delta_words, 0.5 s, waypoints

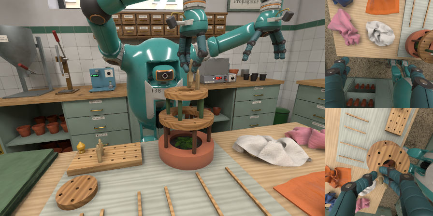R 87 25 478, -2 100 5, -51 -5 86, 4, tips 0 -11 146, 12 8 147, -12 11 147. L 380 3 611, 0 100 0, -98 0 -19, 126, tips 0 75 145, 12 -74 147, -12 -74 147. Base. Camera 1160, -1 30 95, 100 4 0

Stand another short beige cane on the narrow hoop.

R left 4 down 28 near 1 tipright 2 close 4t500504499i500498500m500495498 B500500500
